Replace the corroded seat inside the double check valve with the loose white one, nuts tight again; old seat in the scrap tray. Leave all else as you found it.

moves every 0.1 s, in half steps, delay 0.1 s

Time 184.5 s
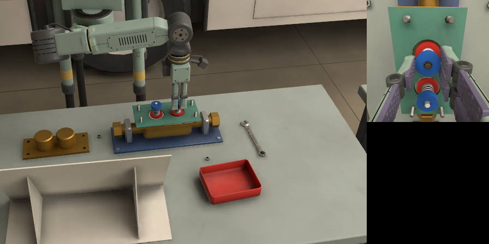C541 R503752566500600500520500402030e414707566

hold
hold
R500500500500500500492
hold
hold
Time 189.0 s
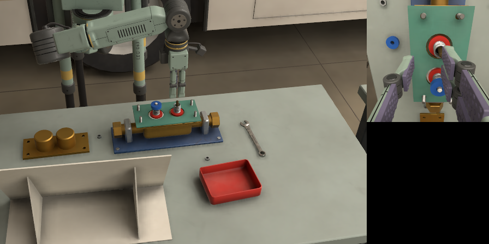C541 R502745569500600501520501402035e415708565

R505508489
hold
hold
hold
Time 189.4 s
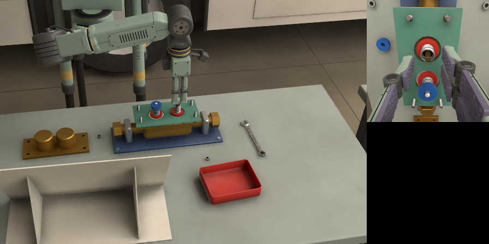C541 R503747566500600500520500402035e416708565

R500514500
R499528501
R499538501
R500538500
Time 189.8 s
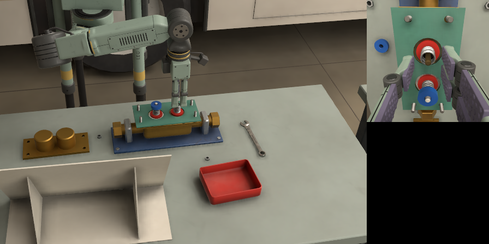C541 R503752567500600500520500402035e415710564

R500532500
R500526500
R500514500
hold
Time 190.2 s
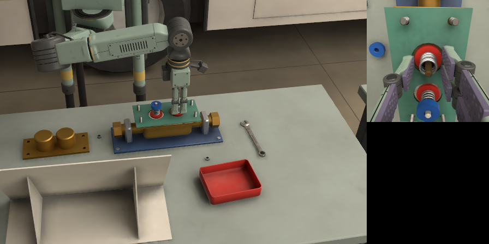C541 R503757567500600500520500402035e414713563

R500500500
R500500500500500500478
hold
hold
hold
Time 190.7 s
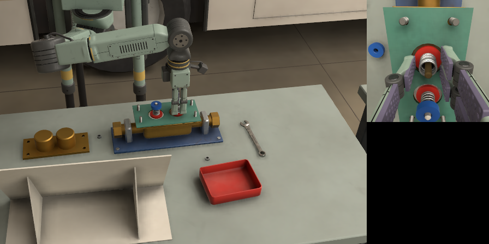C541 R503757567500600500520500402025e414713563

hold
hold
hold
R500500500500500500490
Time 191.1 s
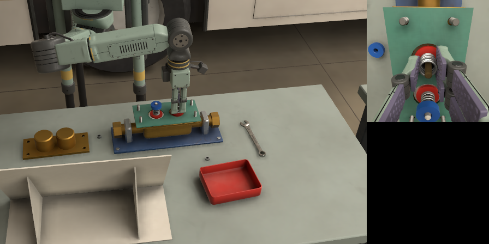C541 R503757567500600500520500402020e414713563

hold
hold
hold
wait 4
R500488500
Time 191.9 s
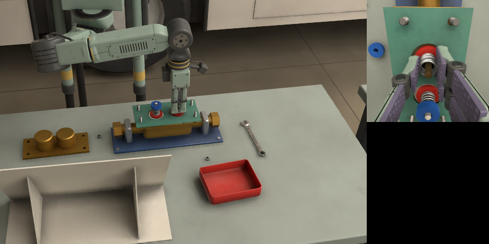C541 R503757567500600500520500402020e414713563

R500472500
R500456500
R500450500
R500454494
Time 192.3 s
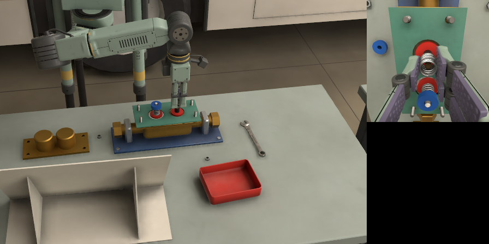C541 R503749567500600500520500402020e415709565

R503462486
R508478463
R512494439
R516520421
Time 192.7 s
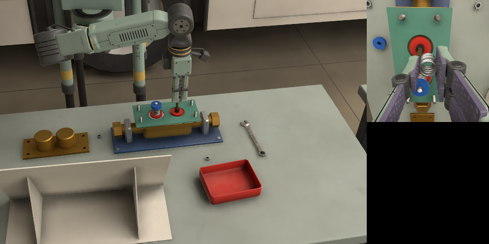C541 R505744559500600500520500402020e418708565

R516542418
R513566423
R510584435
R509598453
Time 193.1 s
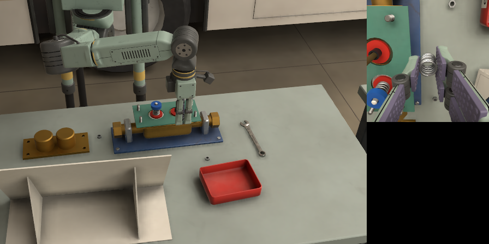C541 R507756544500600501520501402020e421715561

R508604466
R504596482
R501584490e496548487
R500558497
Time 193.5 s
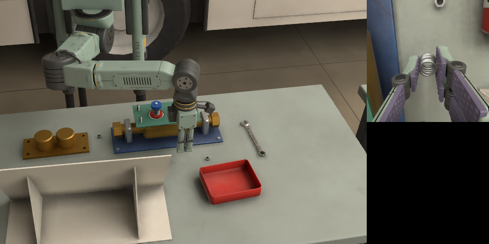C541 R508776539500600500520500402020e421725558

R500536500
R500516500
R500508500500500500514
hold
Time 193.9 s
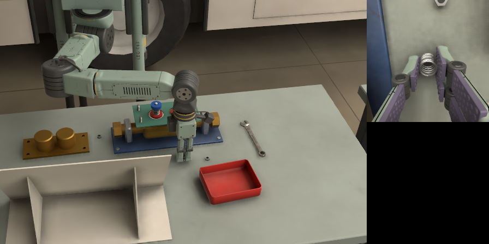C541 R508781539500600500520500402020e420728557

hold
hold
hold
hold
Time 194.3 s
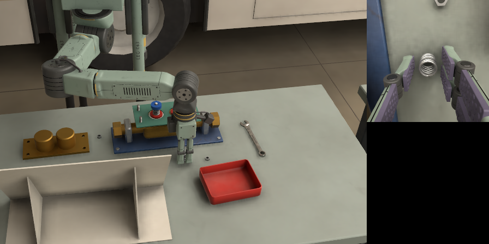C541 R508781539500600500520500402034e420728557

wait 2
R500482500
R501464501
R500440503
R497426506500500500497
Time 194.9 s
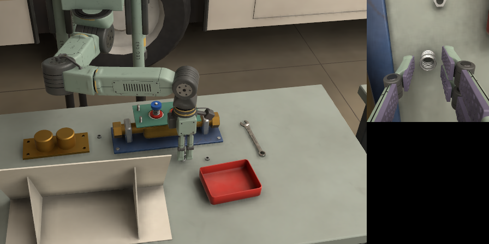C541 R508774539500600500520500402034e421725558

R496408518
R493400535500500500496
R490402557
R486418572
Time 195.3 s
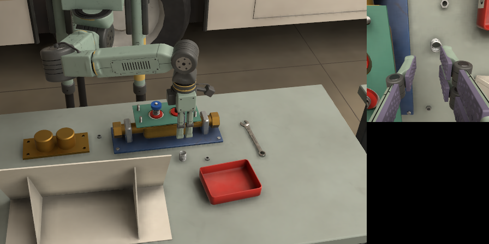C541 R507754546501600500520499402030e420715561

R484442585
R483462589
R486486575
R491504547
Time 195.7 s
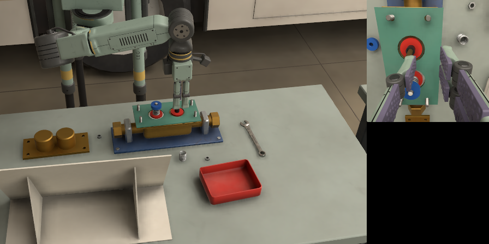C541 R504745563501600499520499402030e416709565

R495510526
R497506511
R500502503
hold
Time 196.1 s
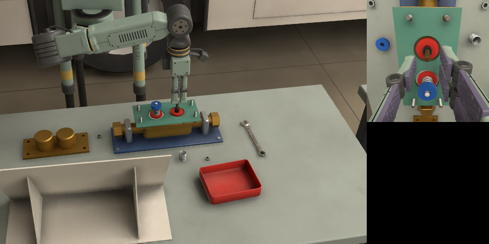C541 R503747566501600500520500402030e416709565

hold
R500516503
R500534503
R499546501
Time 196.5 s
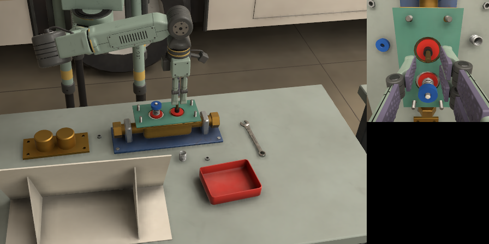C541 R503750567500600500520500402030e415710564

R500544500
R500540500
R500532500
R500520500
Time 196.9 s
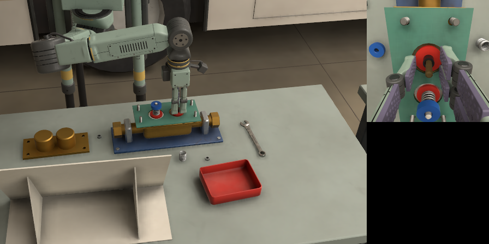C541 R503758567500600500520500402030e414714563

hold
hold
R500500500500500500490
R500500500500500500490
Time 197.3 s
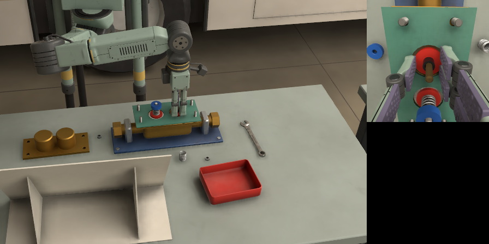C541 R503759567500600500520500402029e414714563

R500500500500500500479
hold
hold
hold
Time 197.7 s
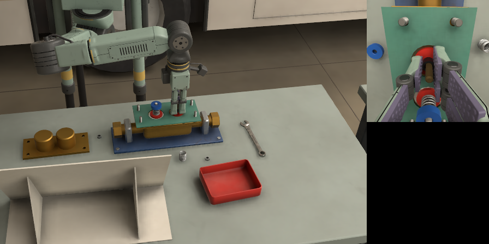C541 R503759567500600500520500402013e414714563

hold
R500500500500500500495
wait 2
R500488500
R500474500
R500458500
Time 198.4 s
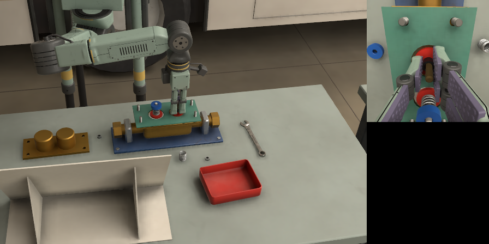C541 R503757567500600500520500402012e414713563

R500448500
R501446501
R504452507
R517468520
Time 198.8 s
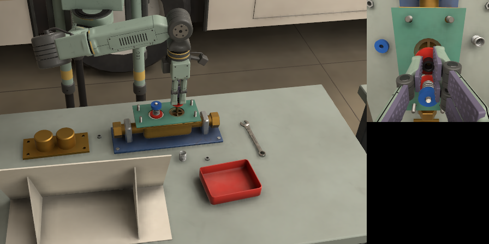C541 R503747567500600500520500402012e416708565

R529484536
R543506556
R555524570
R559540574e564506492
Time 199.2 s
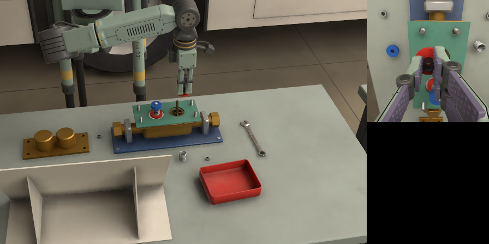C541 R510745576500600500520500402012e425705565

R558552575e575536480
R555566570e572544480
R552576564e565536488
R543582553
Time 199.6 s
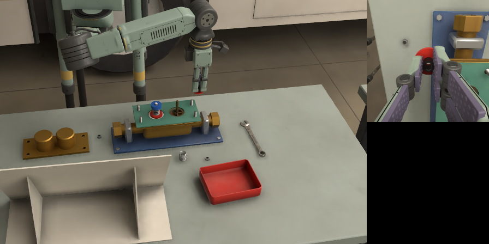C541 R522757590500600500520500402012e439711562

R535590545
R523588531
R513578518
R504556507
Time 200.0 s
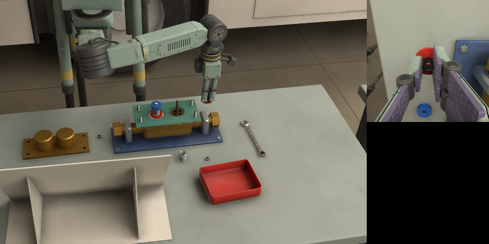C541 R529775599500600500520500402012e447717561

R501532501
R500516500
R500506500500500500517
hold
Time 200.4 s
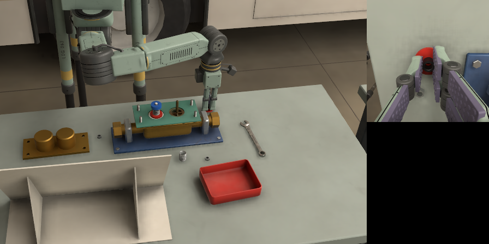C541 R529782599500600500520500402012e447719560

R500500500
hold
hold
hold
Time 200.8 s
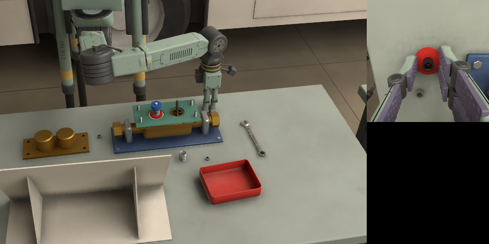C541 R529781599500600500520500402029e447719560

hold
hold
R500482500
R499458499
R493430490
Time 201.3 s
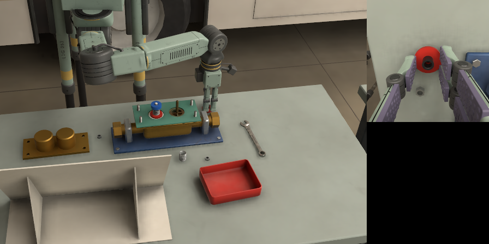C541 R529778599500600500520500402029e447718561

R484412482500500500497
R474404466
R462408452500500500496
R452420440
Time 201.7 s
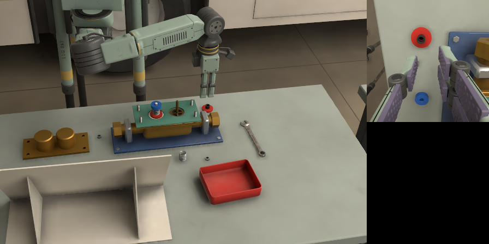C541 R524759593501600500520500402025e439711563

R444428432
R438440426
R438454423
R437470422500500503500
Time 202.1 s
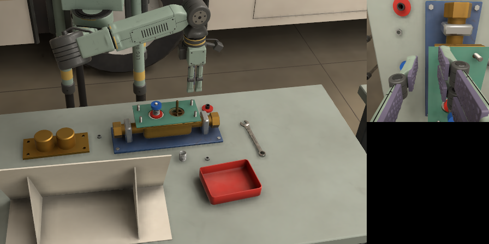C541 R512746578501600500520500402025e425709563

R439486427
R457504447e460522495
R474518466
R490518485
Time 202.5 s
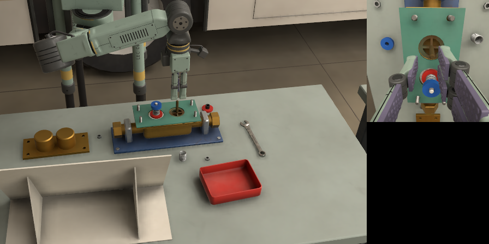C541 R502746567500600500520500402025e416713563

hold
hold
hold
R500518500
R500534500
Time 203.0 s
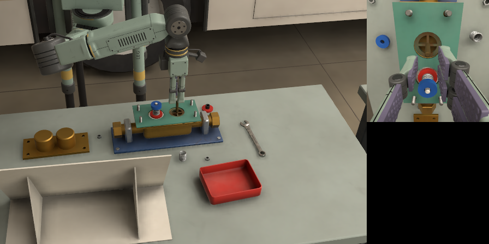C541 R502747566500600500520500402025e416714562

R499544499
R500544500
R500540500
R500534500
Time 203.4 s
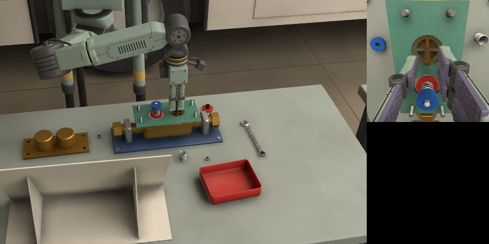C541 R502756566500600500520500402025e414718561

R500518500
R500506500
hold
R500500500500500500474
hold
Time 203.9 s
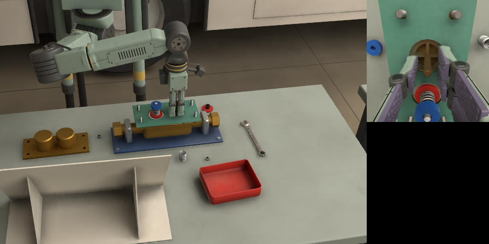C541 R502759566500600500520500402025e414719561

hold
hold
hold
hold
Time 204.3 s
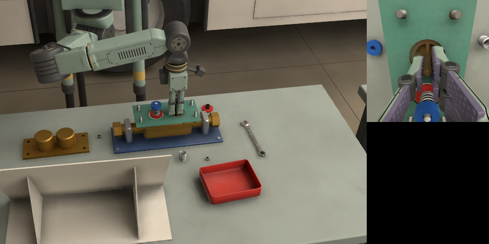C541 R502759566500600500520500402007e414719561

hold
hold
hold
hold
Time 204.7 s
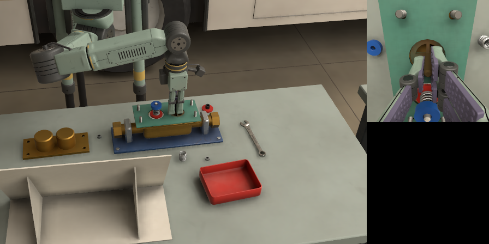C541 R502759566500600500520500402006e414719561

R500490500
R500478500
R501468499
R504464493
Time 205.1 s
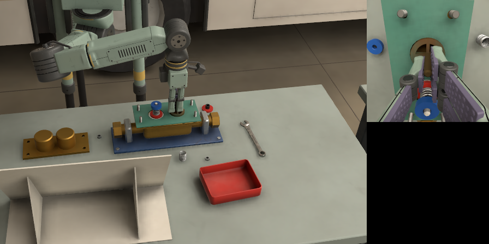C541 R502755566500600500520500402006e414717561

R515464479
R529470461
R544486437
R558500420
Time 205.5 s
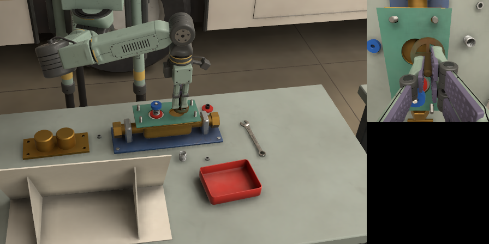C541 R507749558500600500520501402006e421715561

R564512411
R564520411
R564528408
R564534411
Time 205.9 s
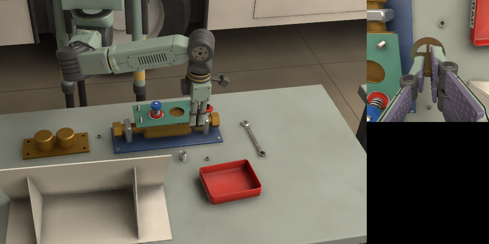C541 R520753540499600501520501402006e436717560

R564538411
R562540413
R560542416
R555544423
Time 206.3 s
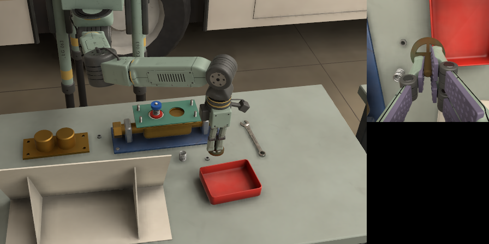C541 R533761522499600501520501402006e455722561

R543542439
R529534459
R515522476
R508510489
